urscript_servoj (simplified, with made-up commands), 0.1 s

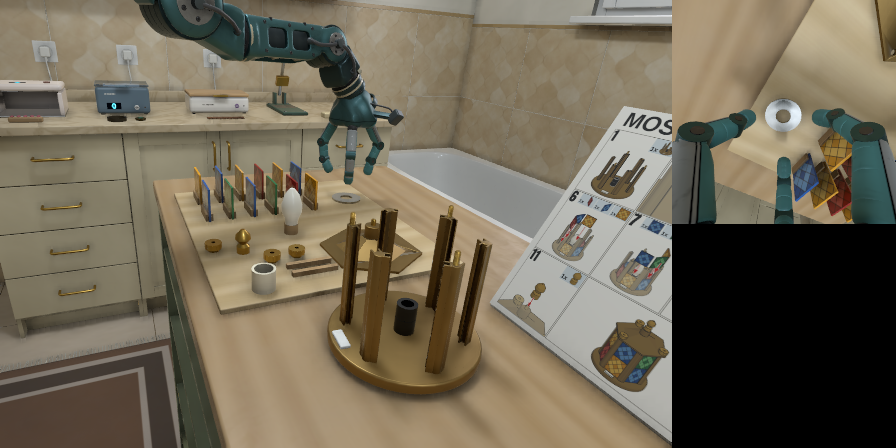R joints 3 40 47 -11 -49 -162, 653 -51 71, 0 0 -100, -96 29 0, 75, tips 0 -46 152, 40 23 153, -40 23 153. Torso joints 807. Base. Camera -6 -637 324, 68 63 -39, 70 -71 7
servoj([0.0602, 0.7024, 0.8222, -0.1977, -0.8516, -2.8277])
rq_move(125)
set_thumb([0.000, -0.046, 0.152])
set_index([0.040, 0.023, 0.153])
set_middle([-0.040, 0.023, 0.153])
set_torso([0.807])
set_base([0.000, 0.000, 0.0000])

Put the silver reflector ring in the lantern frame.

servoj([0.0607, 0.6991, 0.8423, -0.1948, -0.8670, -2.8326])
set_index([0.041, 0.024, 0.153])
set_torso([0.789])
set_base([0.000, 0.000, 0.0003])
